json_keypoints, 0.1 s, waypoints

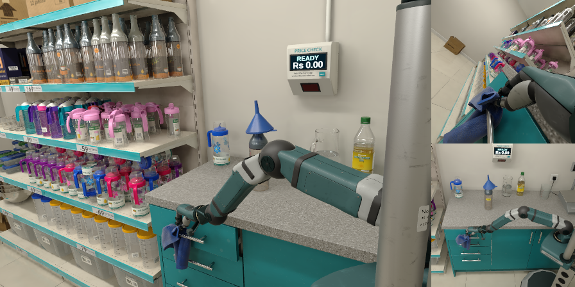R 743 414 842, 45 26 -85, 74 42 53, 0, tips 14 39 125, 21 53 126, 4 49 125. Camera -354 455 1449, 95 -17 -26, -20 -98 -6
{"arm": {"points": [689.1, 381.8, 944.6, 736.1, 409.4, 837.2, 750.9, 417.9, 847.7], "thumb": [14.1, 38.5, 124.9], "index": [21.4, 52.5, 126.3], "middle": [3.9, 49.5, 125.1]}}

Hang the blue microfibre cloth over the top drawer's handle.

{"arm": {"points": [663.3, 409.4, 930.3, 711.5, 436.0, 823.3, 726.5, 444.0, 833.8], "thumb": [20.8, 81.0, 100.5], "index": [18.2, 22.1, 109.4], "middle": [5.3, 35.7, 117.1]}}
